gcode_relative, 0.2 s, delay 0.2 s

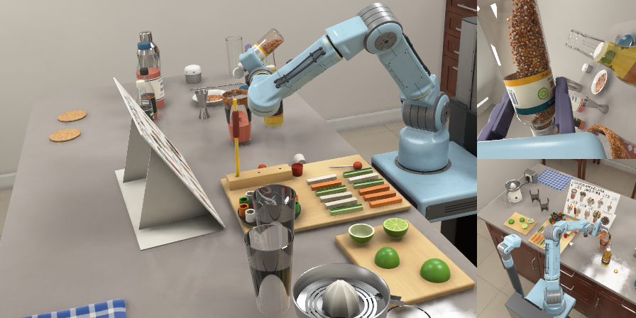R 530 -101 230, -20 -96 21, -54 -7 -84, 48. Base. Camera 930 1490 714, -18 -89 -43, -97 23 -8

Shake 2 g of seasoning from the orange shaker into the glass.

G91 G1 X-0.4 Y0.0 Z-0.3 A0.0 B0.0 C0.0 S38.0
